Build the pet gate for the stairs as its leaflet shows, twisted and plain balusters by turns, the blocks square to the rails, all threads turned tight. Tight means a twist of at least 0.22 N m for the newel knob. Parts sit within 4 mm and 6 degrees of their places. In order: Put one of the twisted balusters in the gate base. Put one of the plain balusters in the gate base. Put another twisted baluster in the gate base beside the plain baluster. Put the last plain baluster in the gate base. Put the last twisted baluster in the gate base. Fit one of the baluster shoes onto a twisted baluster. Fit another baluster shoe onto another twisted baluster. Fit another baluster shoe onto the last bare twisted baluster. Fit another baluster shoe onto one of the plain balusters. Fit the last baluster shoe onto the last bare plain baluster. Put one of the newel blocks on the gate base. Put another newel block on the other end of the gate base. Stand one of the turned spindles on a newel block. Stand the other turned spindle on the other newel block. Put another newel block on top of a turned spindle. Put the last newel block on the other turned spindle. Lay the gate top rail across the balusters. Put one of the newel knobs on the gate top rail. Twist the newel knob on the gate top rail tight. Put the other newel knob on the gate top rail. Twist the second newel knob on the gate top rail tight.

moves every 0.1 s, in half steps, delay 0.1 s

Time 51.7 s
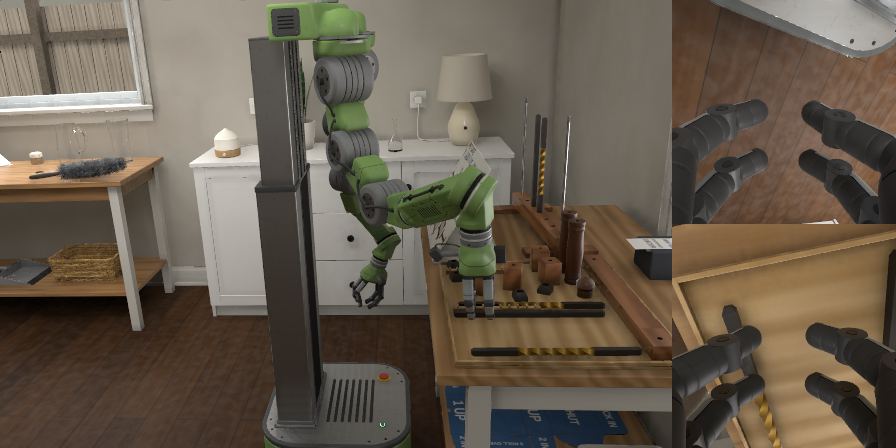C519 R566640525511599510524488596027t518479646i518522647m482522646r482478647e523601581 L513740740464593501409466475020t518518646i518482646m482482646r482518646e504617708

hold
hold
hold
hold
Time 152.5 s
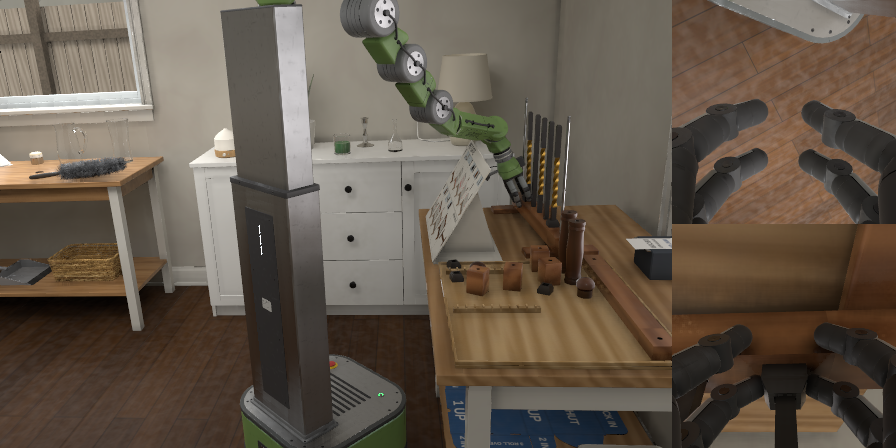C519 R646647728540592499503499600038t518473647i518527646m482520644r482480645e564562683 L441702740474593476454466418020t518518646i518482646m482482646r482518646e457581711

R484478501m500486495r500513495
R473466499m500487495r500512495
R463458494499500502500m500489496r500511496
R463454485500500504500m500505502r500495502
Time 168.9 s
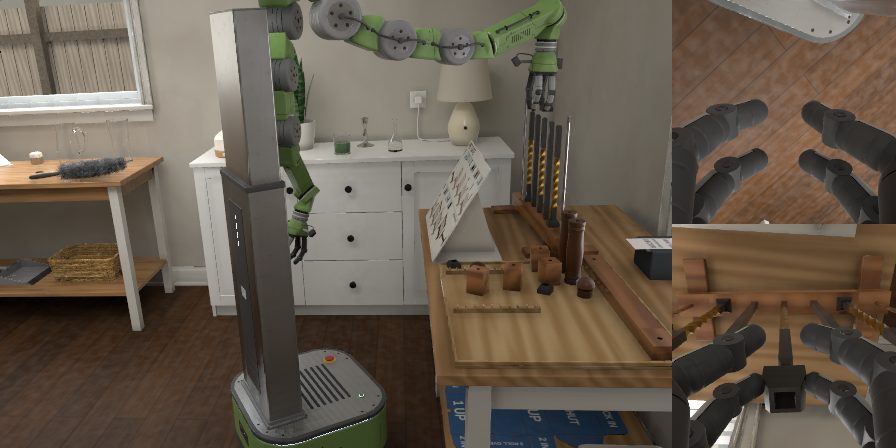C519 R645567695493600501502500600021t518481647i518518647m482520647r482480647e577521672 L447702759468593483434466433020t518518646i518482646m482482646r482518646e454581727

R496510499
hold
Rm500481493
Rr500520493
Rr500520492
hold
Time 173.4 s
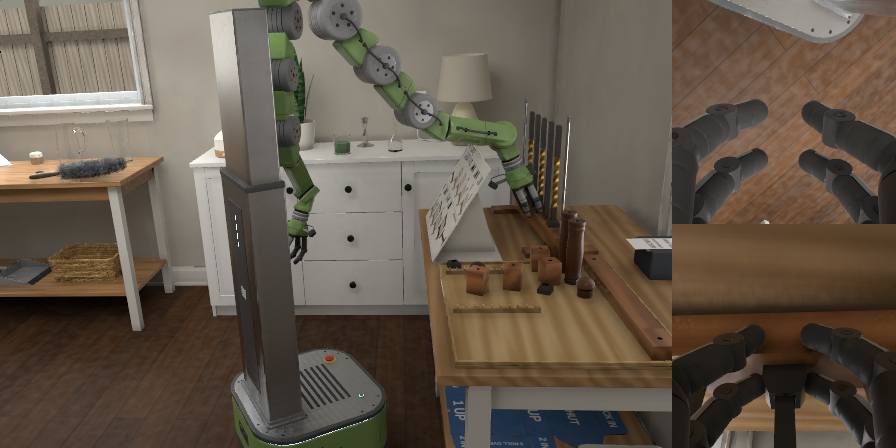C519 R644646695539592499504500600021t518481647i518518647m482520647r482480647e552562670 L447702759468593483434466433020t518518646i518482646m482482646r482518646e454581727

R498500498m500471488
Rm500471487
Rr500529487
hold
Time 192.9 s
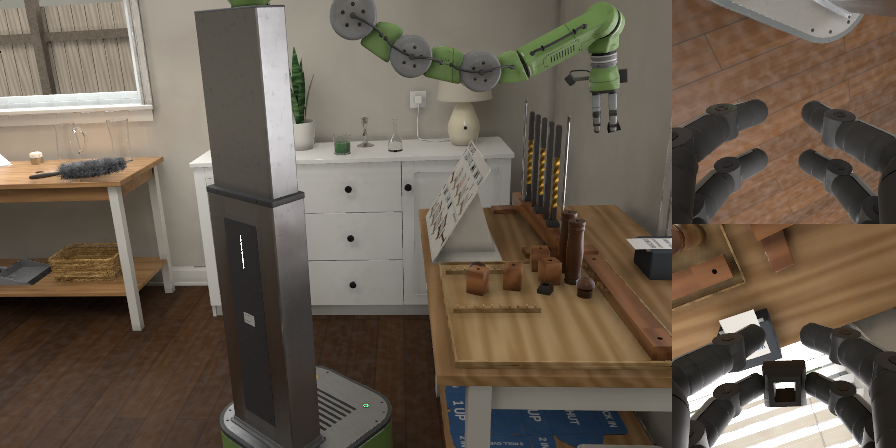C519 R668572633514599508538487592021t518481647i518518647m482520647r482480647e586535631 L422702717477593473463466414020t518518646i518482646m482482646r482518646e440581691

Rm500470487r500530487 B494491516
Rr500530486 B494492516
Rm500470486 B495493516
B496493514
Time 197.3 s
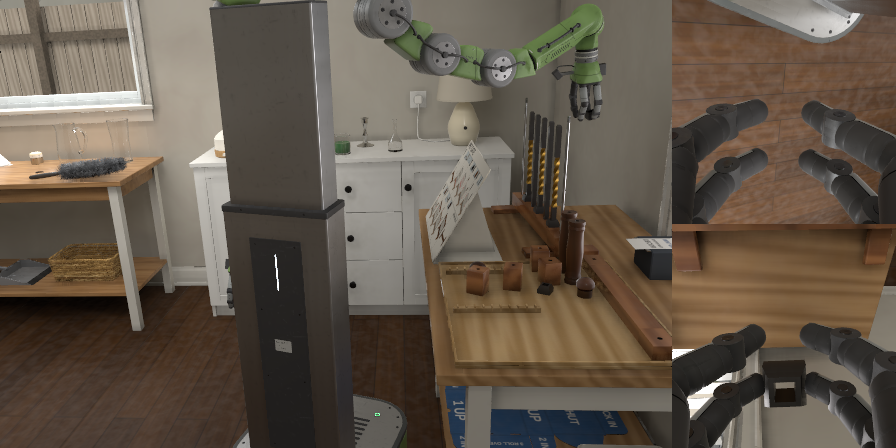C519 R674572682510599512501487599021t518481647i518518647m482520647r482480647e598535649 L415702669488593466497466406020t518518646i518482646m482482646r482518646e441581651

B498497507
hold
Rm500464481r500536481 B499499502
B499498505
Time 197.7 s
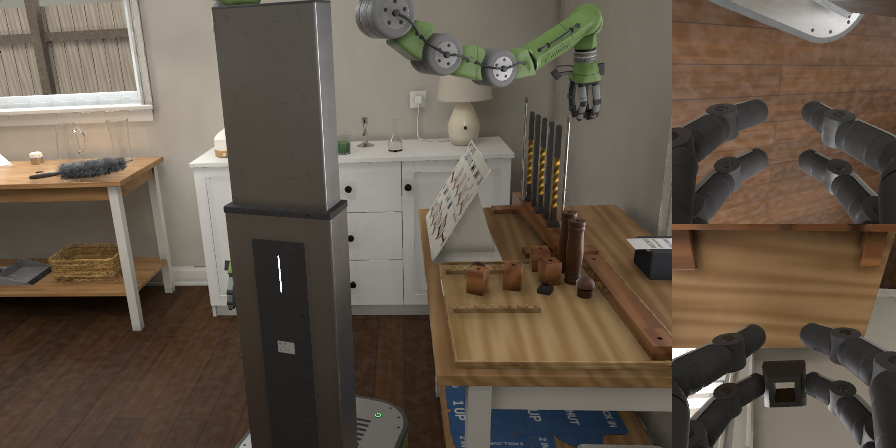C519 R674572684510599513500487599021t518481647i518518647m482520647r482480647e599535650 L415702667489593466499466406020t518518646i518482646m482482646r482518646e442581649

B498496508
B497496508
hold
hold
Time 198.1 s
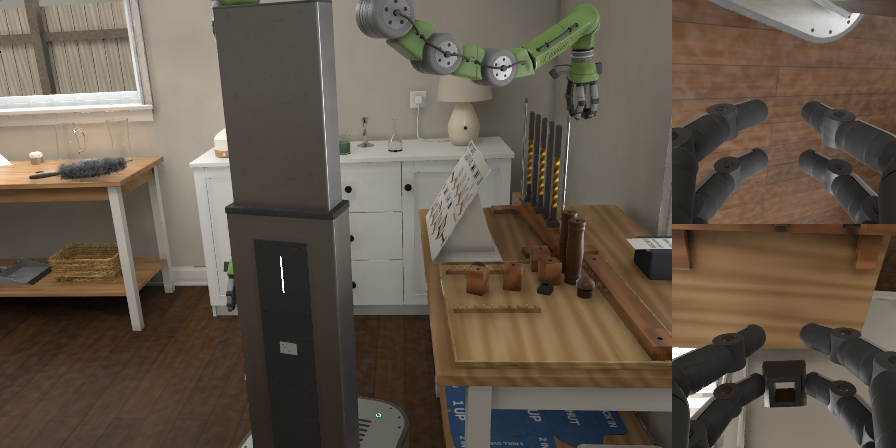C519 R673572687510599513498487599021t518481647i518518647m482520647r482480647e599535651 L415702664489593466501466406020t518518646i518482646m482482646r482518646e442581647

hold
hold
hold
hold
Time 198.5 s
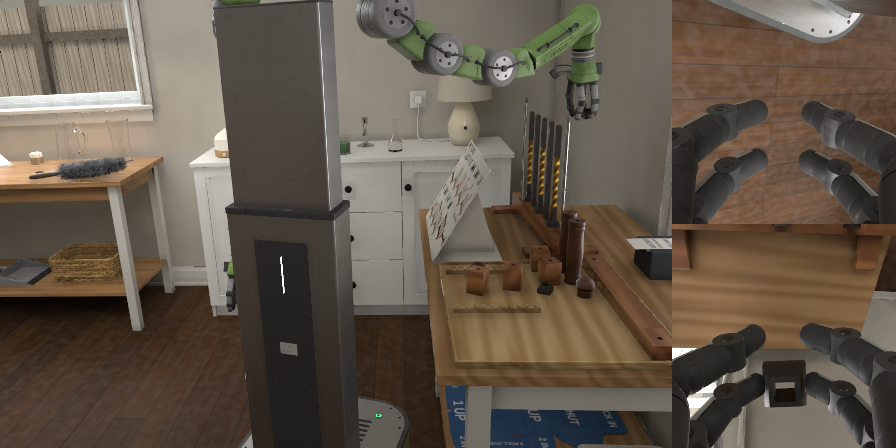C519 R673572686510599513498487599021t518481647i518518647m482520647r482480647e599535651 L415702664489593466501466406020t518518646i518482646m482482646r482518646e442581647

hold
hold
hold
hold
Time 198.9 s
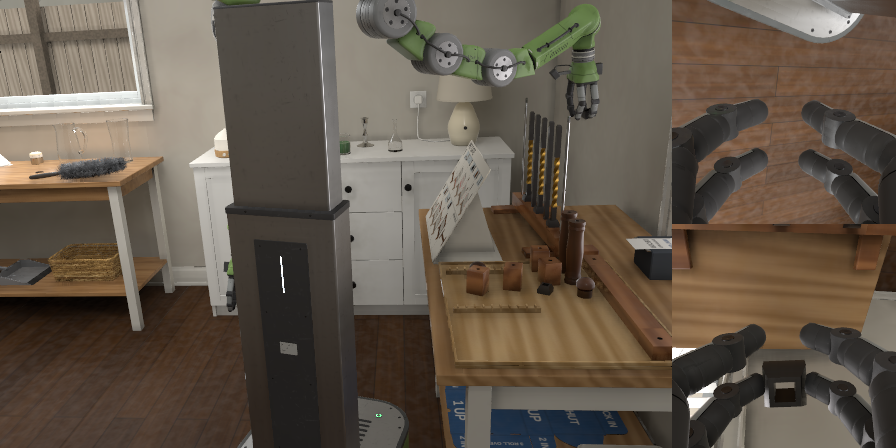C519 R673572686510599513498487599021t518481647i518518647m482520647r482480647e599535651 L415702664489593466501466406020t518518646i518482646m482482646r482518646e442581646

R494496502
R490494506499500503500
R484490515499502506500
R472482530497502509500
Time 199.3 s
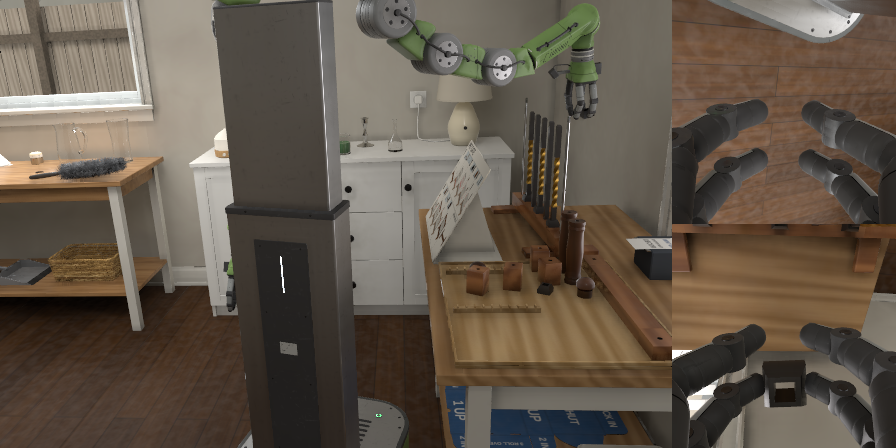C519 R672572687508599513498488599021t518481647i518518647m482520647r482480647e599534652 L415702664489593466501466406020t518518646i518482646m482482646r482518646e442581647

R459476543494502516500
R446468556491502520500
R437468562491502523500
R433470562491504523500
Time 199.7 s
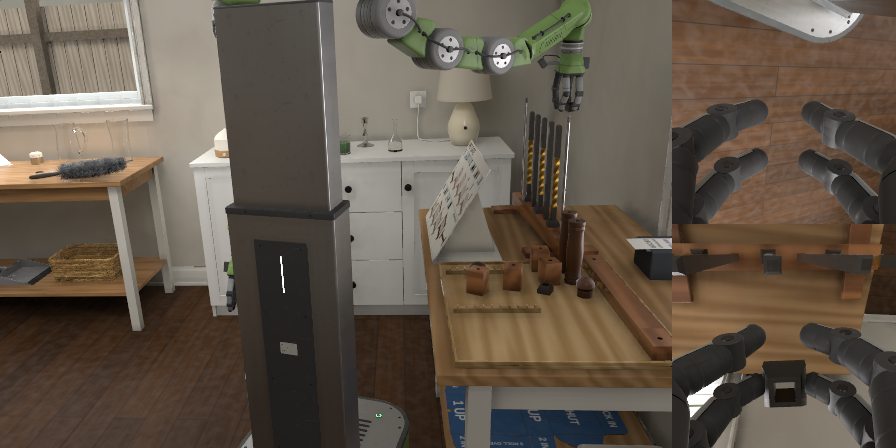C519 R663567697497600508501492600021t518481647i518518647m482520647r482480647e599527658 L415702664489593466501466406020t518518646i518482646m482482646r482518646e442581647

R432476558492504522500e492444539 Le500502500
R438488547493504519500e490452533
R447502536495504518500e490462525 Le498498504
R464514521498502511500e494480516 Le498500501
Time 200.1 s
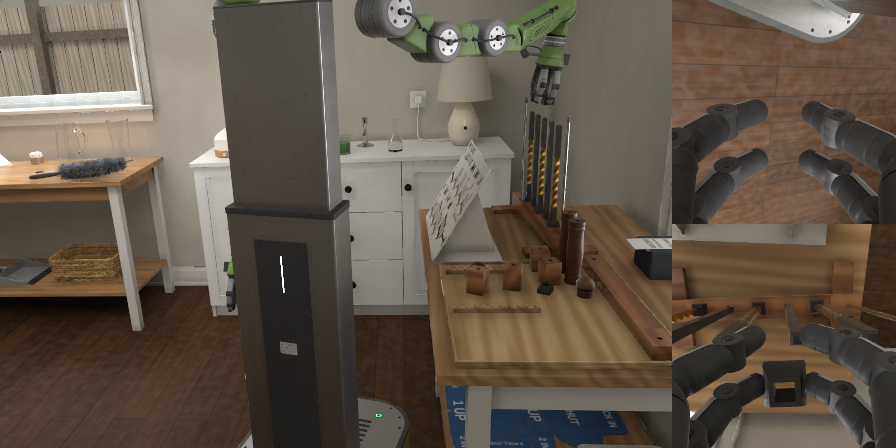C519 R650564709482598502505499600021t518481647i518518647m482520647r482480647e597516666 L415702664489593466501466406020t518518646i518482646m482482646r482518646e442581647

R479520509499502506500
R489518502
R496510500
R496504498
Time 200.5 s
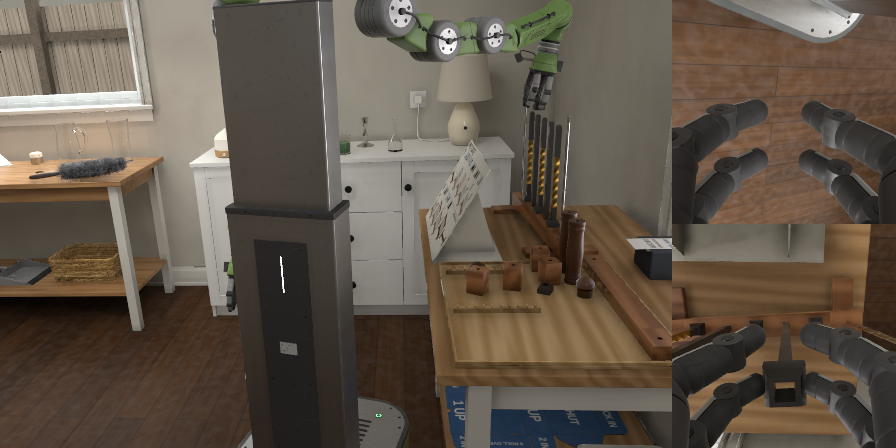C519 R646568711478597501506500600021t518481647i518518647m482520647r482480647e596515668 L415702664489593466501466406020t518518646i518482646m482482646r482518646e442581647

R496498498
hold
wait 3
R496498498
R496500498
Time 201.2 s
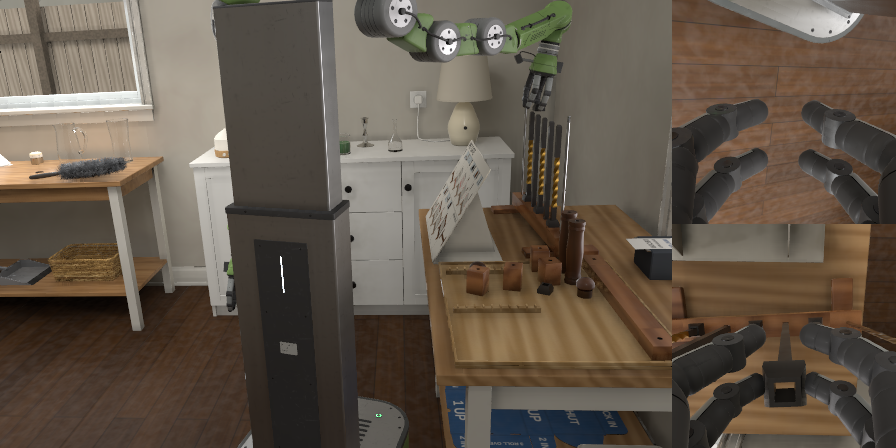C519 R646568711478597501506500600021t518481647i518518647m482520647r482480647e596516668 L415702664489593466501466406020t518518646i518482646m482482646r482518646e442581647

R496504498500498500500
R496508498
R496510498
R494510499502500499500
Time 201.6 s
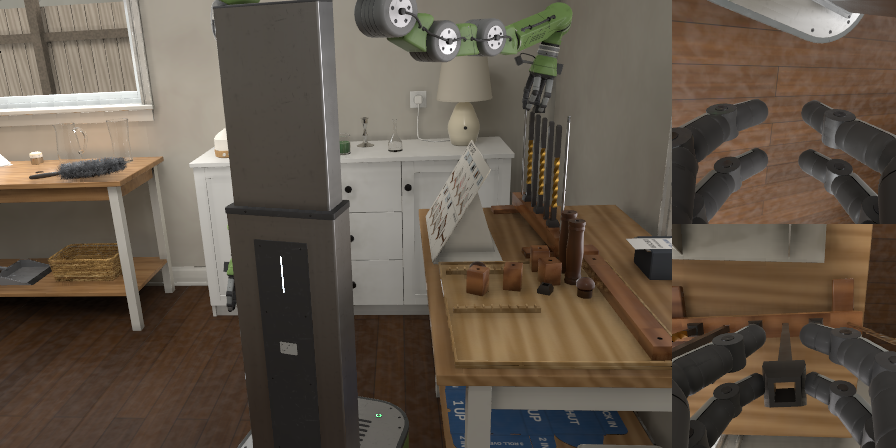C519 R646570711478597501505500600021t518481647i518518647m482520647r482480647e596516668 L415702664489593466501466406020t518518646i518482646m482482646r482518646e442581647

R496508498
R496508498
R496508498
R496504498
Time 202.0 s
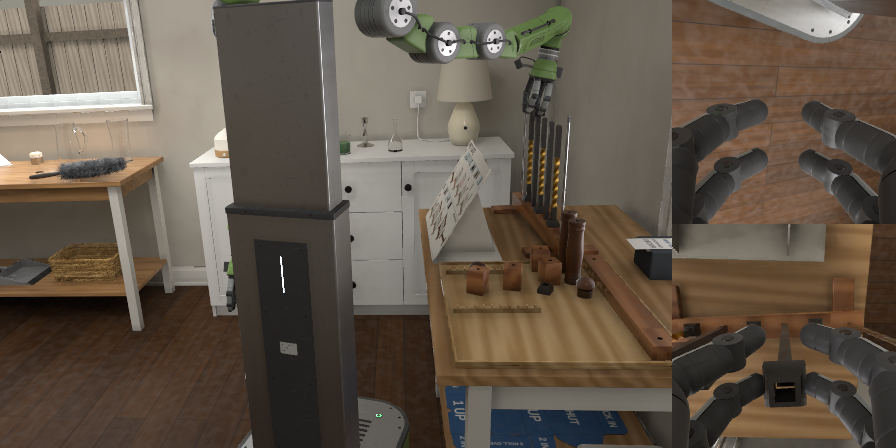C519 R646572711478598502505500600021t518481647i518518647m482520647r482480647e596519668 L415702664489593466501466406020t518518646i518482646m482482646r482518646e442581647

R497500499
hold
hold
hold
R495504496
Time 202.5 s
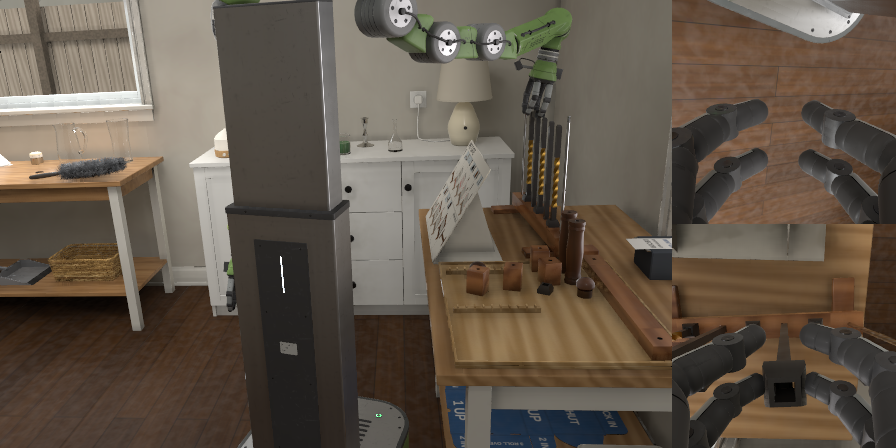C519 R646573712478598502505499600021t518481647i518518647m482520647r482480647e596519668 L415702664489593466501466406020t518518646i518482646m482482646r482518646e442581647

R493512497
R493522497500500493500
R493526500500500486500
R492530498499500477500
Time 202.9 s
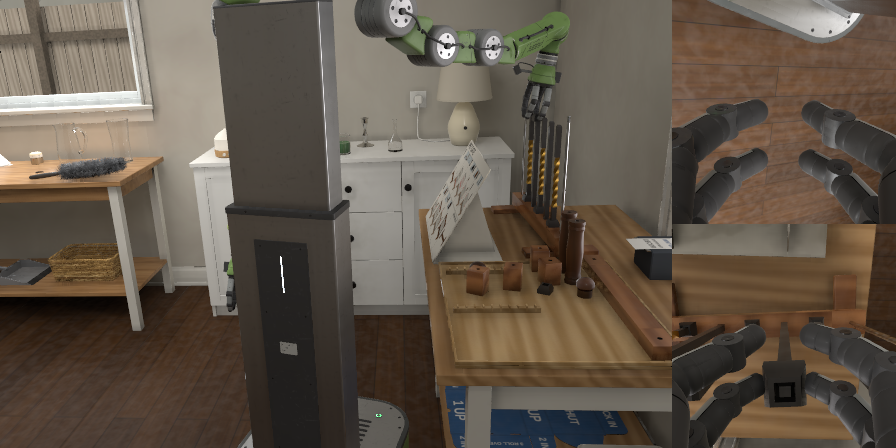C519 R646577711481598502505499600021t518481647i518518647m482520647r482480647e595523668 L415702664489593466501466406020t518518646i518482646m482482646r482518646e442581647

R490526499498500471500
R490526499497500466500
R490524499498500463500
R492526498498500461500
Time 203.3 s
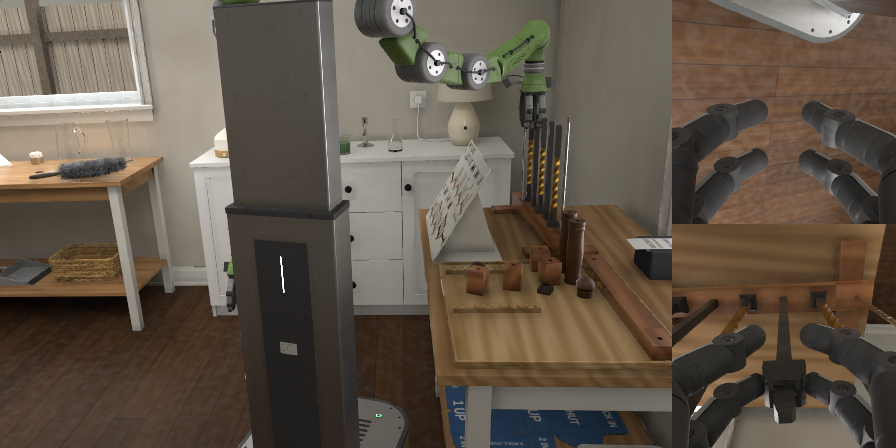C519 R645583712503600500505499600021t518481647i518518647m482520647r482480647e586538666 L415702664489593466501466406020t518518646i518482646m482482646r482518646e442581647

R493528497497500462500
R494528499498500463500
R494528499498500463500
R494534499499500465500
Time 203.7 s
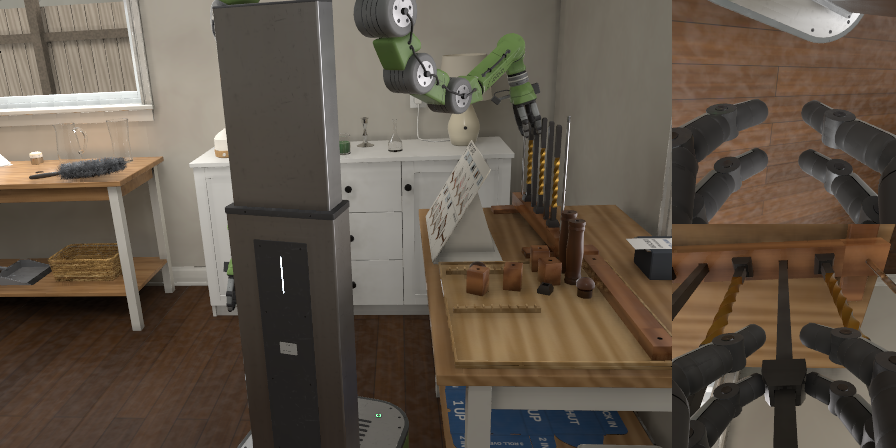C519 R645589711530595499505500600021t518481647i518518647m482520647r482480647e574552663 L415702664489593466501466406020t518518646i518482646m482482646r482518646e442581647

R494544499499500472500
R496560498501500483500
R497576499500498493500
R500586500500498500500
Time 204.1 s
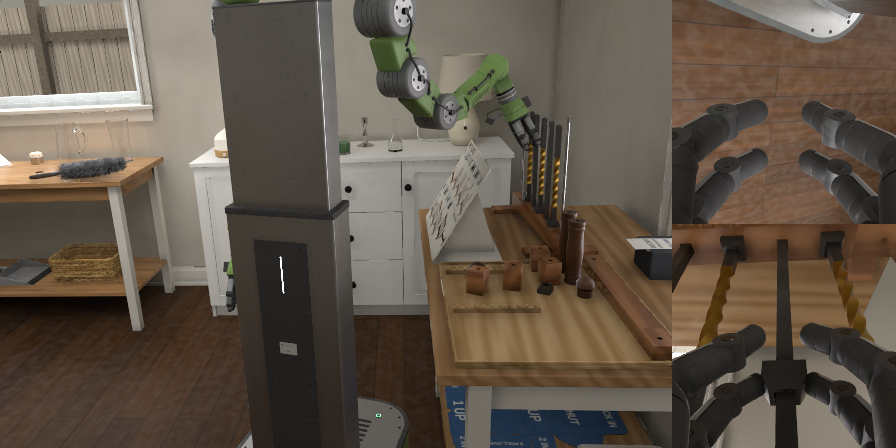C519 R645599711546589499505499600021t518481647i518518647m482520647r482480647e564562660 L415702664489593466501466406020t518518646i518482646m482482646r482518646e442581647

R499592498500500504500
R501592497501500509500
R499592498502498511500
R499592498
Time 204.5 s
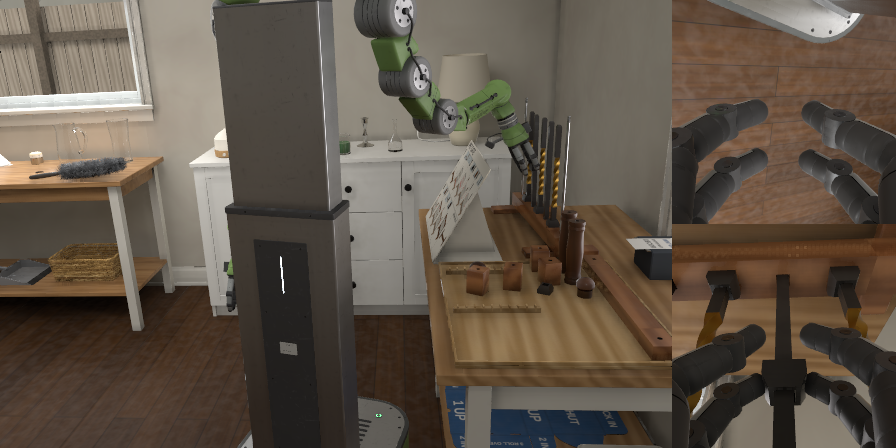C519 R646619712542591498504500600021t518481647i518518647m482520647r482480647e564565658 L415702664489593466501466406020t518518646i518482646m482482646r482518646e442581647

R498594497500500504500
R498588497501500502500
R497576499
R497558499
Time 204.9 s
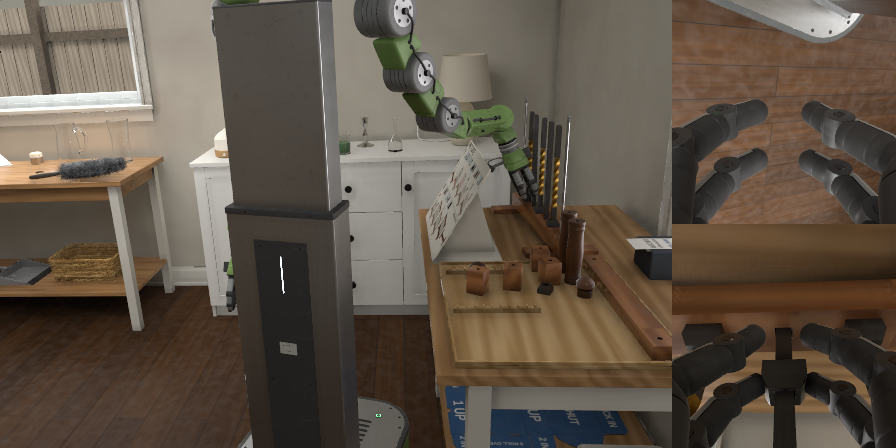C519 R645639711540592499504500600021t518481647i518518647m482520647r482480647e566564660 L415702664489593466501466406020t518518646i518482646m482482646r482518646e442581647

R497538499
R496522498
R496510498
hold
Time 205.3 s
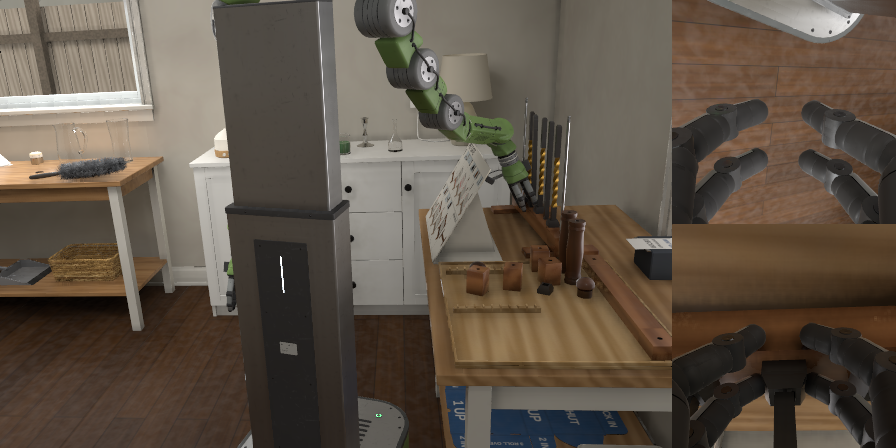C519 R646647712540592499504499600021t518481647i518518647m482520647r482480647e568563662 L415702664489593466501466406020t518518646i518482646m482482646r482518646e442581647

hold
hold
Rt500497500i500503500m500466482r500533482
Rt500492500i500509500m500472484r500528484
Rt500492500m500474485r500526485
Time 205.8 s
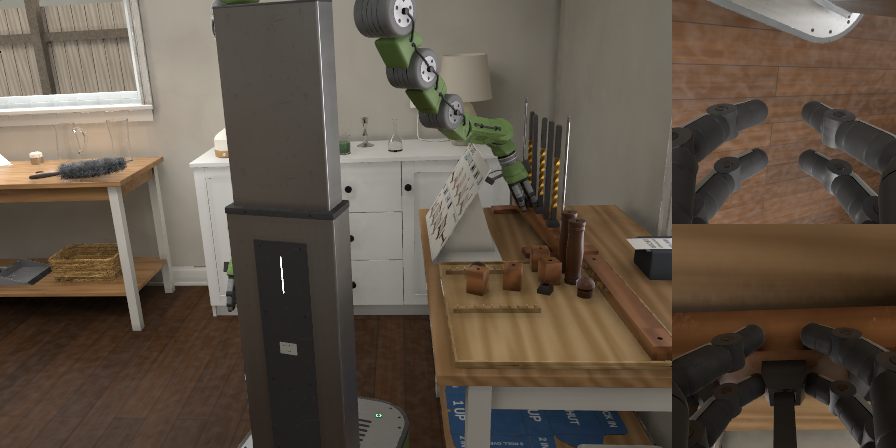C519 R646647712540592499504499600024t518480647i518519647m482520646r482480646e568563662 L415702664489593466501466406020t518518646i518482646m482482646r482518646e442581647

Rm500476486r500525486
Rm500477488r500524488
R496498498m500478489r500522489
R496496498m500479490r500521490
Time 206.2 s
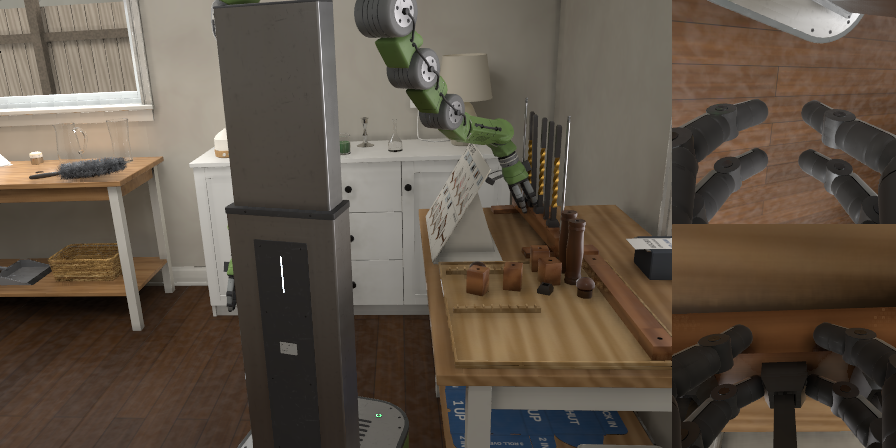C519 R646647712540592499504499600038t518473647i518527647m482520644r482480644e568563662 L415702664489593466501466406020t518518646i518482646m482482646r482518646e442581647

R492490498m500480491r500520491
R485482498m500481492r500519492
R473470498m500482493r500517493
R463458498m500483494r500516494
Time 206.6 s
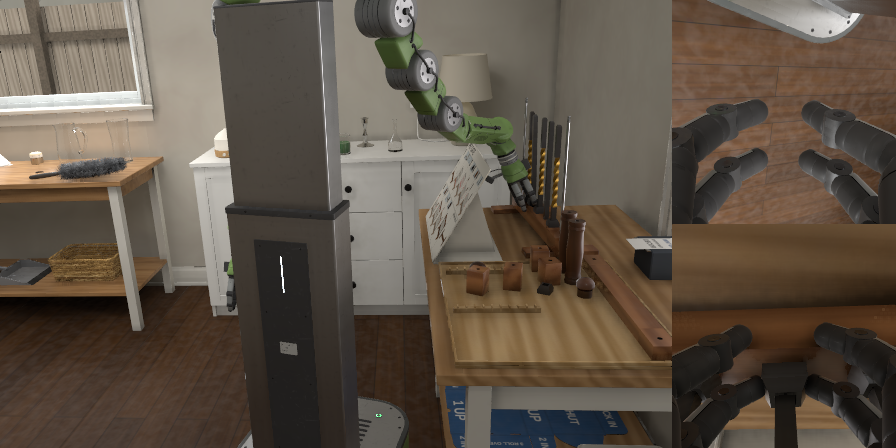C519 R645645712540592499504499600038t518473647i518527647m482520644r482480644e567564661 L415702664489593466501466406020t518518646i518482646m482482646r482518646e442581647

R458450487501500502500m500489496r500511496
R463452472502502503500m500510505r500490505
R471468447503504508500m500518507r500482507
R483482421504506509500m500518506r500482506
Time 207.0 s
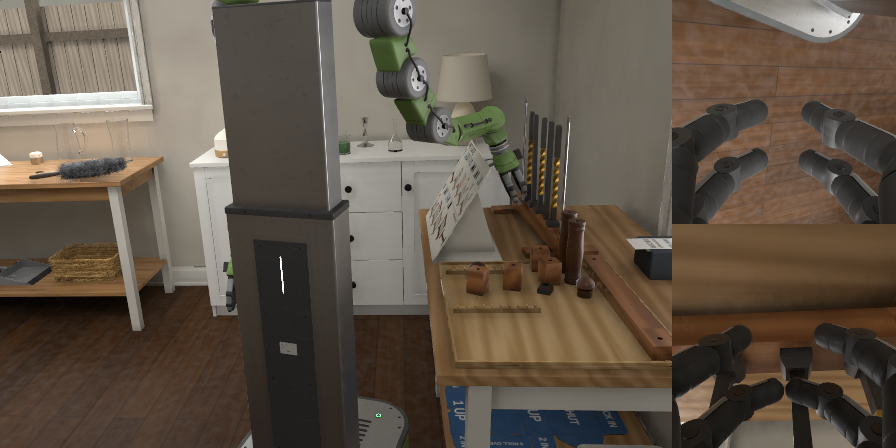C519 R636636708538592500504498600038t518473647i518527647m482511642r482489642e559570654 L414702664489593466501466406020t518518646i518482646m482482646r482518646e442581647

R490494399503510512500m500512503r500488503
R494500390503514512500
R493502386503516512500
R489502383502518511500
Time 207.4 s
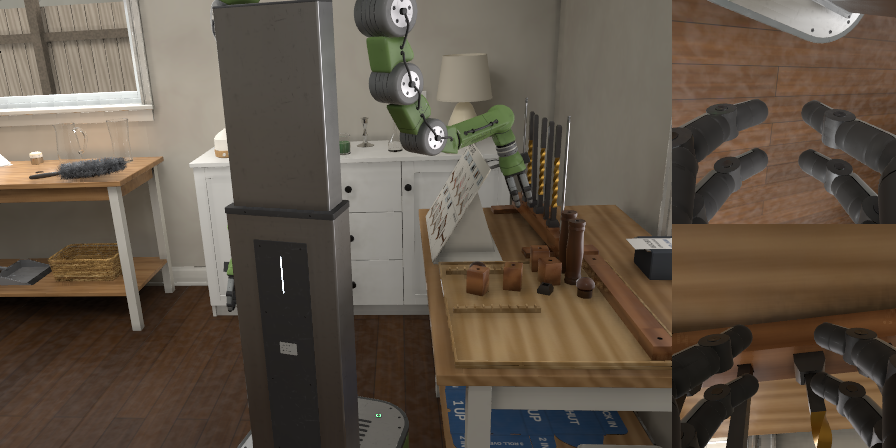C519 R634636687530595501512495599038t518473647i518527647m482526647r482474646e553575642 L415702664489593466501466406020t518518646i518482646m482482646r482518646e442581647

R488498384505520511500
R486496385505524511500
R487490387508528512500
R488486389508532512500
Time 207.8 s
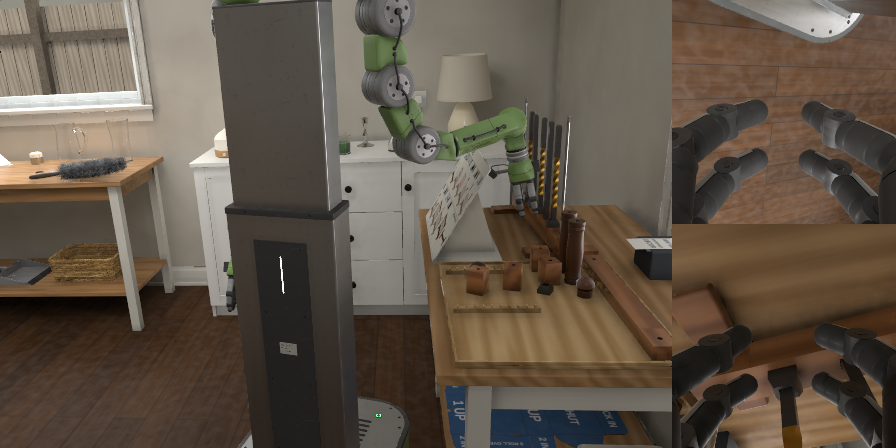C519 R631635662522597501528493596038t518473647i518527647m482527647r482473646e548578632 L415702664489593466501466406020t518518646i518482646m482482646r482518646e442581647

R493476393511534510500
R496466401512534507500
R502448413513532501500
R510434423513528494500
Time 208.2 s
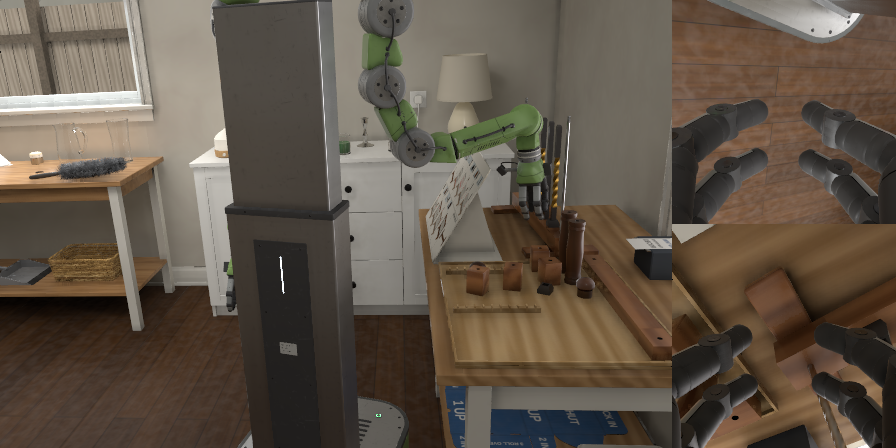C519 R630630641517598505551487585038t518473647i518527647m482527647r482473646e544578626 L415702664489593466501466406020t518518646i518482646m482482646r482518646e442581647

R520424435510518486500
R531420445503508482500
R538430452492498477500
R545444455484490475500
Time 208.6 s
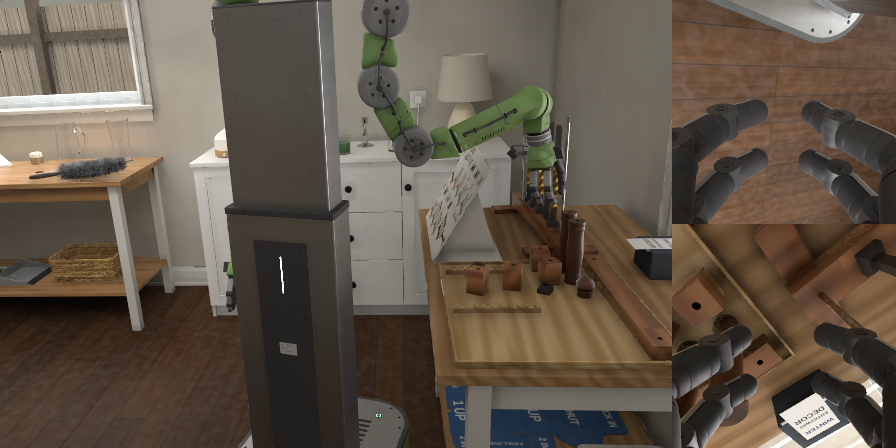C519 R636614627528595509557476578038t518473647i518527647m482527647r482473646e544577624 L415702664489593466501466406020t518518646i518482646m482482646r482518646e442581647

R547460458478486476500
R547470458474484478500
R543480460472484482500
R540484462474486486500
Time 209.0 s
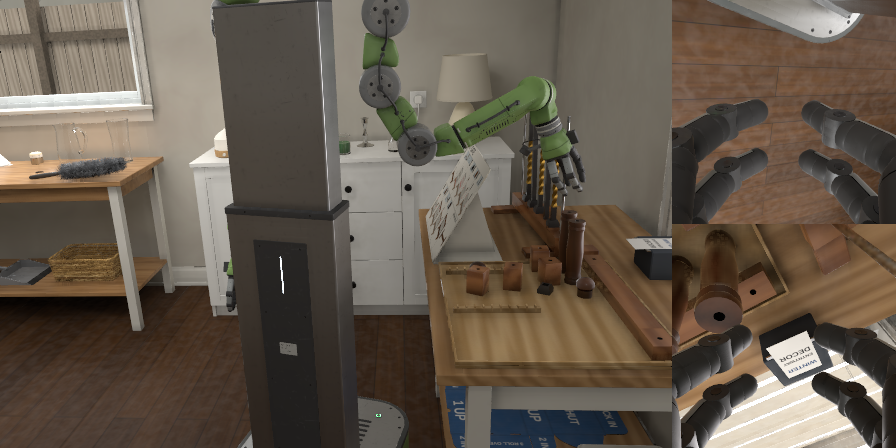C519 R646606618544590497544481588038t518473647i518527647m482527647r482473646e546577623 L415702664489593466501466406020t518518646i518482646m482482646r482518646e442581647

R528490473482492490500
R517492482488496493500
R506494491495498496500
hold
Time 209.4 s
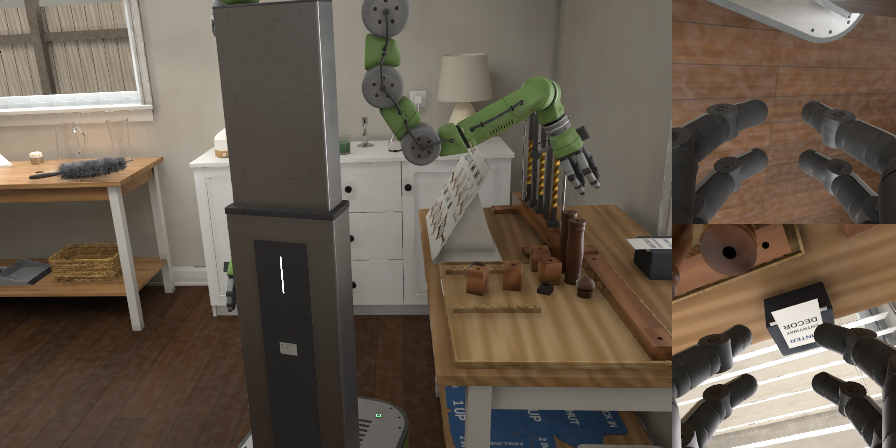C519 R652604612549586489538489592038t518473647i518527647m482527647r482473646e549576623 L415702664489593466501466406020t518518646i518482646m482482646r482518646e442581647

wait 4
R498500501
hold
hold
hold
B498500495
